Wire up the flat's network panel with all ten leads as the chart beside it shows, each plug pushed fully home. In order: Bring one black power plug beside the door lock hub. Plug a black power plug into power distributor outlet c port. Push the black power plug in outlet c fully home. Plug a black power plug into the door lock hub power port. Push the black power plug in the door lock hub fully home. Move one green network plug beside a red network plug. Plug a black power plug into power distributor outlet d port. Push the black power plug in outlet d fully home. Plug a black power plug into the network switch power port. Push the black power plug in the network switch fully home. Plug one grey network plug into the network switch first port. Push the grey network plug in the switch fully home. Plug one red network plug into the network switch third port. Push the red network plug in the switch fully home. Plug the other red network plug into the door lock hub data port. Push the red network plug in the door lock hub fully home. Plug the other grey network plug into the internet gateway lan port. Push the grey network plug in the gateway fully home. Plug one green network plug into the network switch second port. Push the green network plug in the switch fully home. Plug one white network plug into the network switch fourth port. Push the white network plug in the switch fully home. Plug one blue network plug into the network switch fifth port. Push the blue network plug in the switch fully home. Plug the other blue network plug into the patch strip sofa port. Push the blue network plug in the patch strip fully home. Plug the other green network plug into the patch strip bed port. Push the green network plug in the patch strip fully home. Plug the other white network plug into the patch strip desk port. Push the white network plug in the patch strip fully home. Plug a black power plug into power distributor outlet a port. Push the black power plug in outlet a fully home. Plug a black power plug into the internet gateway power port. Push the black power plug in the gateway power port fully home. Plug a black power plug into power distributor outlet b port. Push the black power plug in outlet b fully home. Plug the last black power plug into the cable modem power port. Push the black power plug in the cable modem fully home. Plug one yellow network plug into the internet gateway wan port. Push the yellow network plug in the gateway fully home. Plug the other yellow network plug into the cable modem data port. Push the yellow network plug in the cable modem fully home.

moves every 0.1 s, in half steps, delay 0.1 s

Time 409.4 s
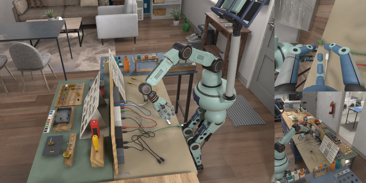C535 R550751543567573488427568504027t500479647i518511647m481510647e569659596

R529556495508464491500
R523546498505480493500
R514532500505494495500
R508518501
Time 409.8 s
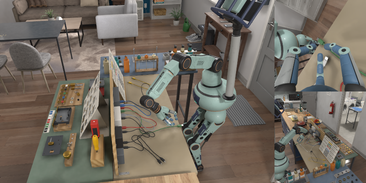C535 R556762542572569507431572492027t500479647i518511647m481510647e567673586

hold
R500500498500500500500
R500500500
Ri501501500m500501500
